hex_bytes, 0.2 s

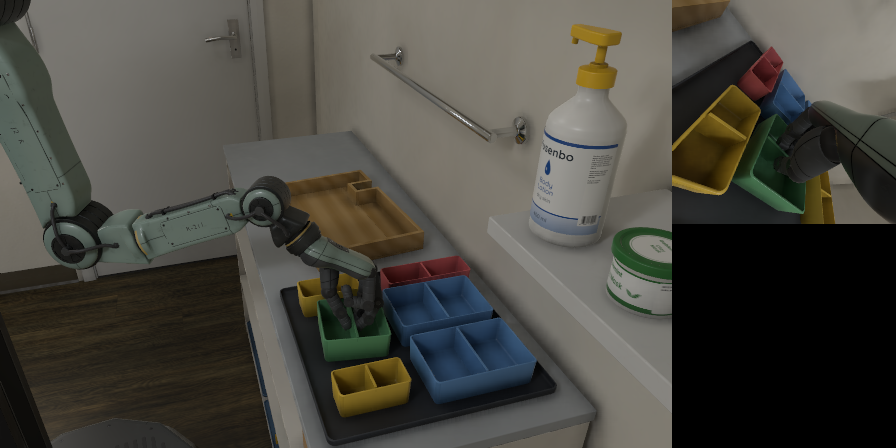R 21 640 789, 9 95 -31, 99 -6 10, 0, tips 19 45 148, 31 62 150, 8 64 149, -13 49 75. Base. Camera 686, -1 49 87, 100 1 0

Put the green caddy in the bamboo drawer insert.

7AD80D709800800800FFF8008008008008008008008008008008007E9800800800
